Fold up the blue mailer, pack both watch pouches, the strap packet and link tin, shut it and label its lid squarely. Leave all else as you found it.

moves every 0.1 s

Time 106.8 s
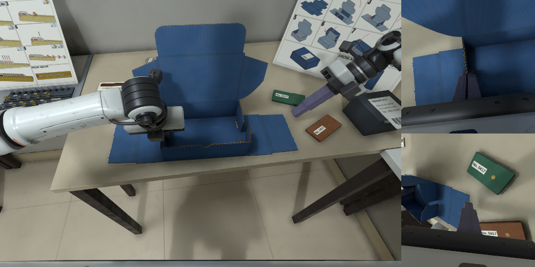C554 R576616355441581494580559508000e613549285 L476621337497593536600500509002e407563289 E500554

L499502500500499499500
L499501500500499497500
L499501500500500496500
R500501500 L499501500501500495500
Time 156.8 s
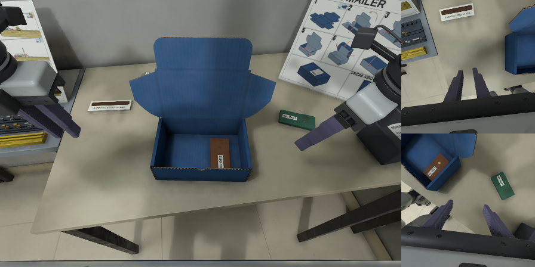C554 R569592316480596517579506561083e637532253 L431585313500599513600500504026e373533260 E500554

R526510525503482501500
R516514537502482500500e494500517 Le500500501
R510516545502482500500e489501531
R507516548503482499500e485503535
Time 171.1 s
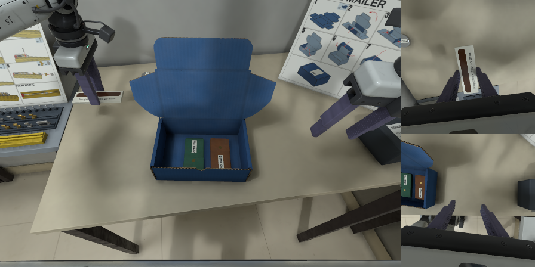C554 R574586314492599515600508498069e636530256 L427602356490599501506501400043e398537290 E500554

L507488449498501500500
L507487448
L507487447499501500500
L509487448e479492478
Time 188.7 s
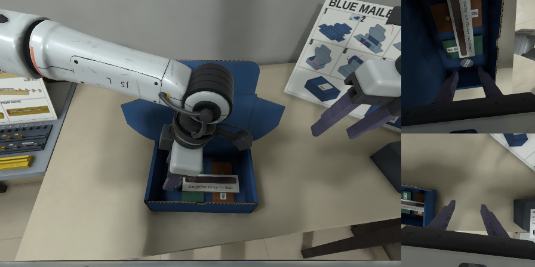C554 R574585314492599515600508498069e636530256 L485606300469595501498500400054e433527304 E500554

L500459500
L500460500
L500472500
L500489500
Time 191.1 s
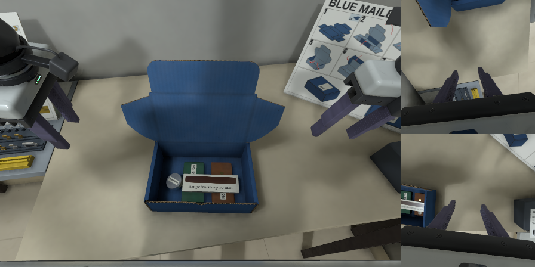C554 R574585314492599515600508498069e636530256 L431585314486599510500511401054e377524267 E500554

B492500500
B480500499
B465500498
B453500498
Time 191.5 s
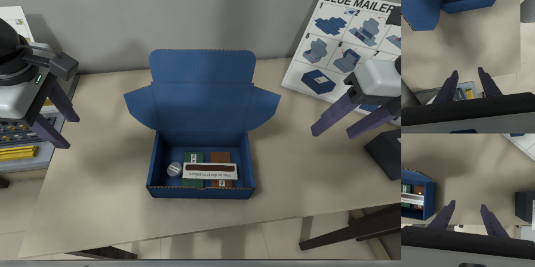C554 R574586314492599514600508498069e636530259 L432586313487599510500510401054e377524269 E500554

B446500497
L500500499 B442500497
B442500497
B446500498
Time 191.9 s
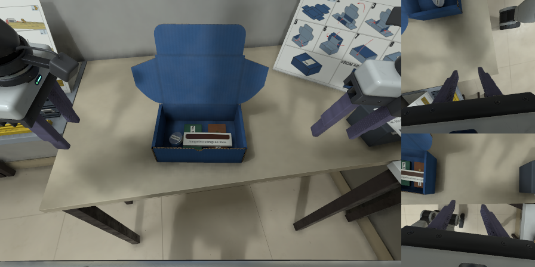C554 R574585314492599515600508498069e636530260 L432586314486599511500511401054e377525270 E500554

B454500498
B465500498
B479500499
hold
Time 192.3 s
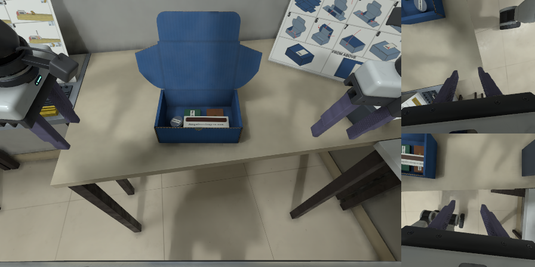C554 R574585314492599515600508498069e636530257 L432585314487598511500511401054e377525268 E500554

hold
hold
hold
hold
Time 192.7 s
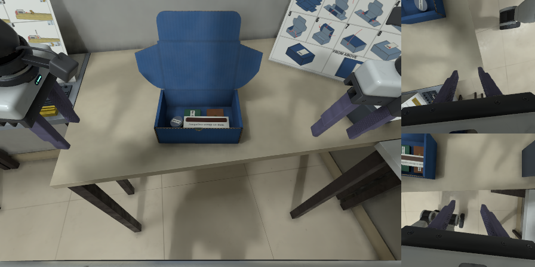C554 R574585314492599515600508498069e636530256 L432586313487599511500511401054e377525267 E500554

hold
R499499500500499500493 L501499500500500500494
R496495499501492498500 L507490498502500499500
R493491499502485496489 L515480497504500497491
R491490499502483495500 L518477497504500496500
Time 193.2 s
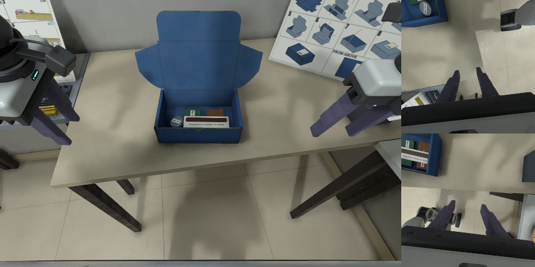C554 R572583314494599515599505510062e635529258 L435581313489598514500514401045e377523267 E500554

R491490498501482495493 L518477499504500496500
R491489498501482496500 L518478504504500497500
R491489499502482496496 L518480509504500497500
R491490499502482495500 L516485516503500497500
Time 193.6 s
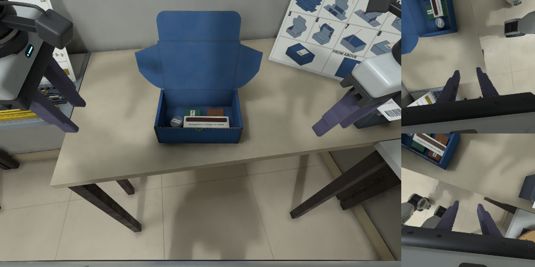C554 R568579313496599517593497537051e633528262 L443571314494598520501520402045e380519271 E500554

R491490498502482495497 L513490522502500498500
R491489498502482496500 L511493526502500498500
R491489499501482496497 L511495528
R490490500501482495500 L510497528502500499500e513495513
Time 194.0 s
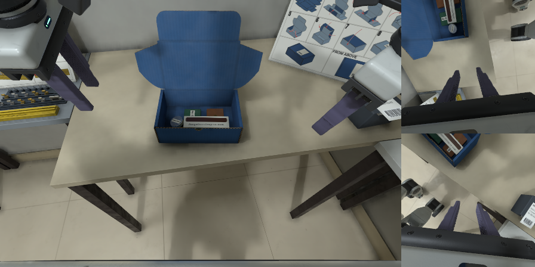C554 R564574312498598518579490561045e630525267 L448568325496597522502522402045e385518277 E500554

R490490502502482496500e494491508 L508498528
R490490507502482496500 L508497528502500499500
R489491514502483495500 L509497528
R487493526502483495500 L508498528502500499500
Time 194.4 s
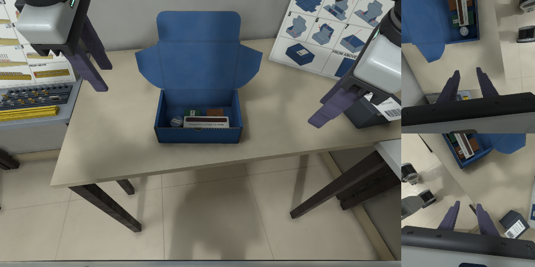C554 R559570316500598521558483580045e626522272 L452567338497597524502524403045e391516283 E500554

R486494537502482496500 L508498528
R485495544501482496500 L509498528502500499500
R484496549502482496500 L509497528
R483496552503482496500 L508497528502500499500
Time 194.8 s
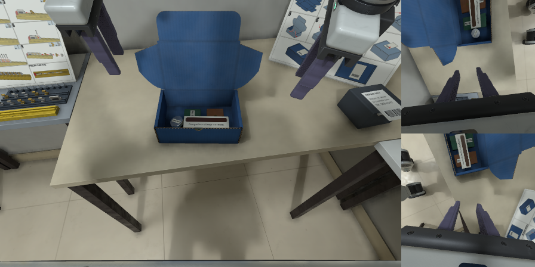C554 R553567334500597523532478592045e616521284 L456566350498597525503525403045e398516288 E500554

R484495552503482495500 L508498528
R484495552503482495500 L508499528502500499500
R484497552503483496500 L508501528
R485503552503487497500 L508505527
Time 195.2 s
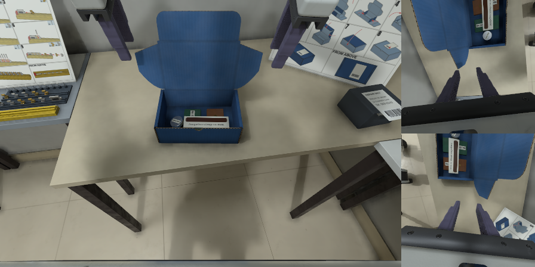C554 R545565357501597526505475597045e601520294 L459565363500596527503527404045e407516294 E500554

R487508548502491498500 L507508524
R493506529 L504505515
R498501510502499500500
R500499501 L500499499
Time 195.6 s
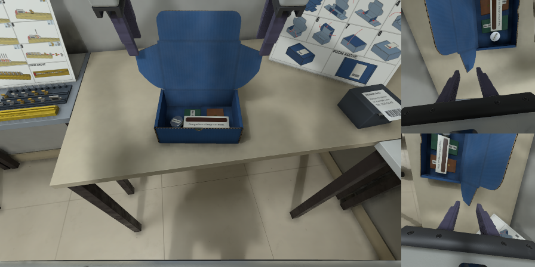C554 R542567370500596526496474596045e592520299 L461567369500596527503527404045e412517296 E500554

hold
hold
hold
hold
R500500501
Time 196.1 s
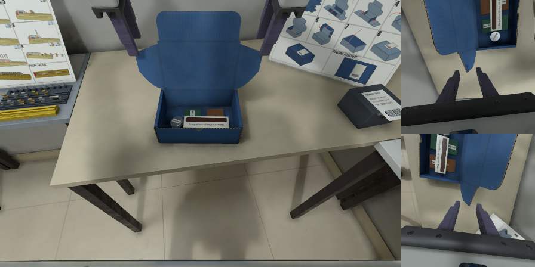C554 R542567370500596528496472596045e592520299 L461567369500596528503527404045e412517296 E500554

hold
hold
hold
R500510503 L500511503500500499500
R500520505500501500500 L500521506
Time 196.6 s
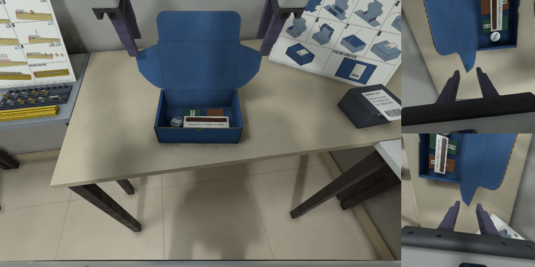C554 R542569371500596528496472596045e592521299 L461569370500596528503528404045e411518297 E500554

R500516504 L500516505
R500506502500501501477 L500507502500500500477
R500510502 L500510502
R500519502500501500460 L500519503500499500460
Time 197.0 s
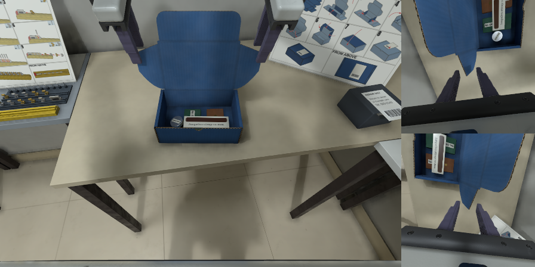C554 R542575372500596527498473596045e592524300 L461575371500596527503527404045e411521298 E500554

R500515494500501500460e506502498 L500515495500499500460
R499504483500501500460e514498494 L500505483501500500460e487498493
R500500477500500500476 L500500477501500500471
R500502479 L500502479
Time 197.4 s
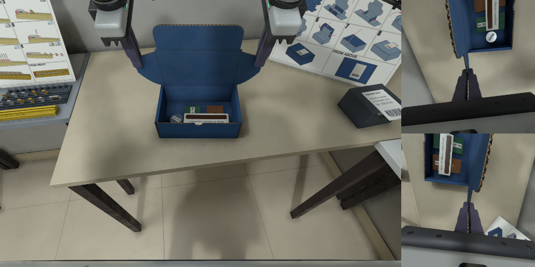C554 R542578367500596528499472596003e596524298 L461579366500596528504528404003e407521295 E500554

R500503488 L500503488
R500501495500501501500 L500501495499499499500
R500501495500507502500 L500501496499493498500
R499502493500514503500 L501502493500487497500
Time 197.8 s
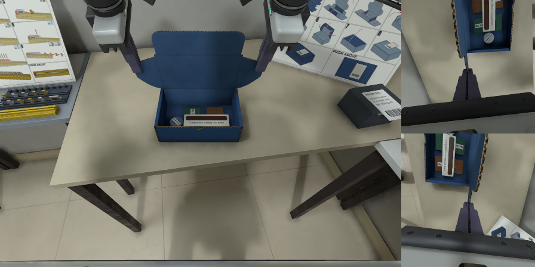C554 R542579362500596528504472596002e599525296 L461580362500596528509527404002e405522294 E500554

R499503492500516503500 L501502492500484497500
R499503491500517502500 L502502491499483497500
R498503491500517502500 L503502492500483498500
R497503492500517503500 L503502492500483498500
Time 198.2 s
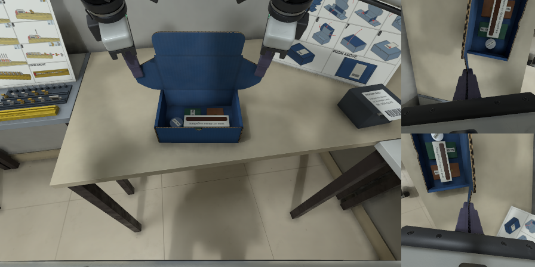C554 R541580359502596528529473592002e600526296 L462581358499596527533526410002e404522293 E500554

R497503492500517503500 L503502492500484498500
R496503492500517502500 L504502492500484497500
R496503492500517502500 L505503493500483497500
R495503492500517503500 L505503493500483497500
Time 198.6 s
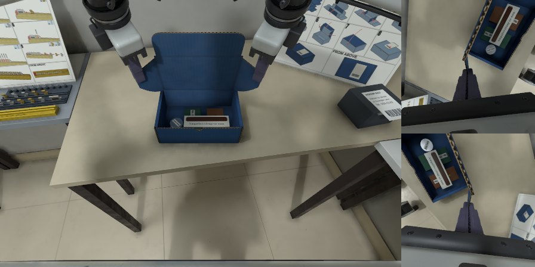C554 R540582355504596527553475581002e600526296 L463582355497596527556524421002e404523294 E500554

R495503493500517503500 L505502493500484498500
R494503493500517503500 L505502493500484497500
R494503493500517503500 L506503494500484497500
R494503494500516503500 L506503494499484497500
